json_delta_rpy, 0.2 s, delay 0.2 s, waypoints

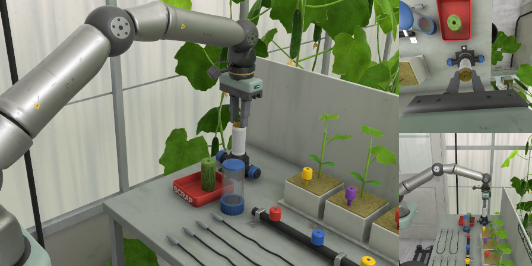R 725 32 156, 0 0 -100, 3 100 0, 27. Base. Camera -135 -781 653, 60 68 -41, 75 -66 0

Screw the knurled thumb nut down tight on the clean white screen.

{"arm": {"position": {"x": 0.6, "y": -0.4, "z": 0.4}, "rotation": {"roll": 0.1, "pitch": 0.0, "yaw": -23.5}, "grip": 0.00}, "base": {"forward": 0.0, "left": -0.4, "turn_left": 0.0}}
